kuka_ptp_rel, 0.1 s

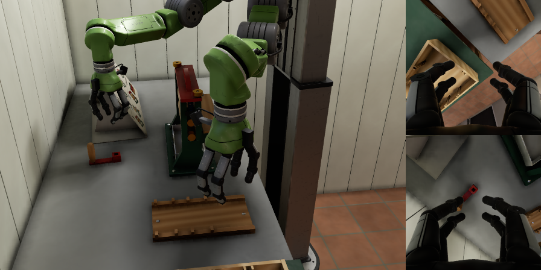R joints -28 6 52 35 142 115 35, 509 31 165, 0 -1 -100, -71 71 0, 34, tips 18 -25 146, 18 24 146, -18 25 146, -18 -25 146. L joints 61 -7 71 44 128 137 103, 302 591 257, 0 0 -100, -81 -58 0, 70, tips 19 43 146, 18 -43 146, -18 -43 146, -18 43 146. Torso joints 834. Base. Camera 516 1268 763, -20 -85 -49, -97 24 -1

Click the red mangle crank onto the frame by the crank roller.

R: PTP_REL {A1 0.07, A2 2.06, A3 -4.42, A4 -0.87, A5 2.12, A6 -4.34, A7 2.26}
L: GRIP(70.8)
